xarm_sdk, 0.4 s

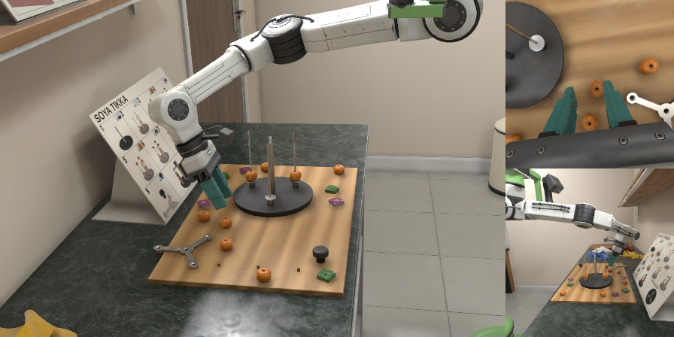R 811 205 900, -40 -1 -92, -1 100 0, 39. Base. Camera 475 1347 1494, 21 -89 -41, -98 -20 -6
arm.set_servo_cartesian([810.6, 205.2, 899.9, -179.7, -23.8, -179.6])
arm.set_gripper_position(352)
base.move(0.0, 0.0, 0.0)

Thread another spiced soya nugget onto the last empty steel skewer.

arm.set_servo_cartesian([810.9, 212.6, 899.7, -180.2, -23.5, -179.3])
base.move(0.1, 0.0, 0.0)
